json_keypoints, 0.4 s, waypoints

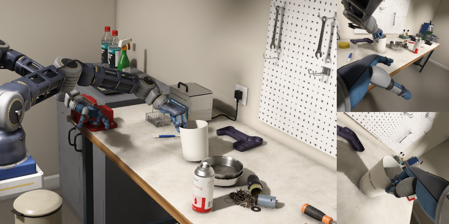R 889 -59 113, 16 -29 -94, 47 -82 33, 0, tips 11 32 104, 19 40 105, 5 44 105, -8 34 52. L 579 65 134, -29 -80 -53, -94 34 0, 81, tips 13 11 103, 20 -89 104, 5 -90 105, -8 -34 55. Camera -98 -1566 836, 49 80 -34, 86 -51 4
{"right": {"points": [869.4, -24.9, 225.8, 884.3, -51.0, 109.2, 893.8, -67.3, 115.8], "thumb": [10.6, 31.9, 104.3], "index": [19.3, 39.8, 104.7], "middle": [5.4, 44.4, 104.9], "ring": [-8.2, 33.8, 52.2]}, "left": {"points": [613.9, 161.0, 197.7, 531.7, 82.7, 134.1, 626.2, 48.2, 134.1], "thumb": [13.0, 10.6, 103.2], "index": [20.0, -89.0, 104.3], "middle": [4.9, -89.6, 105.3], "ring": [-8.0, -34.1, 55.1]}}

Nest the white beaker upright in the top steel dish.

{"right": {"points": [869.7, -25.1, 241.4, 884.7, -51.3, 124.8, 894.2, -67.6, 131.4], "thumb": [16.7, 54.9, 94.4], "index": [17.4, 33.3, 101.9], "middle": [4.3, 33.7, 99.1], "ring": [-8.2, 33.9, 49.0]}, "left": {"points": [613.9, 160.9, 197.8, 531.7, 82.7, 134.1, 626.1, 48.2, 134.1], "thumb": [13.1, 10.6, 102.7], "index": [19.9, -89.9, 104.3], "ring": [-8.0, -33.9, 54.8]}}
